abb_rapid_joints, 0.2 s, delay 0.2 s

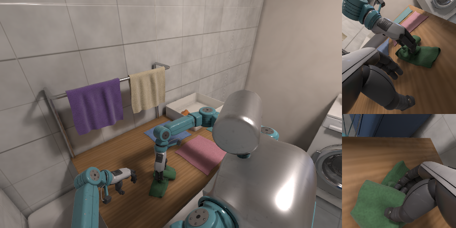R joints 101 11 -90 88 101 -71 -40, 464 36 44, 10 -22 -97, -40 88 -24, 40, tips 15 19 124, 21 74 126, 4 74 125. L joints 71 57 -48 99 111 -76 -53, 506 218 87, 1 -17 -99, -6 98 -17, 50, tips 15 -14 125, 21 -79 126, 4 -79 126. Torso joints 185. Base. Camera 30 456 762, 57 -64 -51, -75 -66 -1
T_ROB_R: MoveAbsJ [100.7,11.2,-89.9,87.9,101.2,-71.4,-40.4], vmax, fine, tool0;
T_ROB_R: g_MoveTo 40.5;
T_ROB_R: Set_thumb [15.3,18.9,124.4];
T_ROB_R: Set_index [21.3,74.4,125.7];
T_ROB_R: Set_middle [3.9,74.3,125.3];
T_ROB_L: MoveAbsJ [71.0,56.8,-48.3,98.7,111.2,-75.6,-53.1], vmax, fine, tool0;
T_ROB_L: g_MoveTo 50.1;
T_ROB_L: Set_thumb [15.4,-14.1,124.6];
T_ROB_L: Set_index [20.7,-79.0,125.6];
T_ROB_L: Set_middle [3.7,-79.4,125.6];
Set_torso [184.6];
Set_base [0.0,0.0,0.0];

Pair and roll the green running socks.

T_ROB_R: MoveAbsJ [100.7,11.9,-88.9,88.1,102.2,-71.6,-41.0], vmax, fine, tool0;
T_ROB_R: g_MoveTo 43.2;
T_ROB_R: Set_thumb [15.3,16.9,124.4];
T_ROB_R: Set_index [21.3,76.4,125.7];
T_ROB_R: Set_middle [3.9,76.4,125.3];
T_ROB_L: g_MoveTo 49.9;
T_ROB_L: Set_thumb [15.4,-14.4,124.6];
T_ROB_L: Set_index [20.8,-79.0,125.6];
T_ROB_L: Set_middle [3.7,-79.2,125.5];
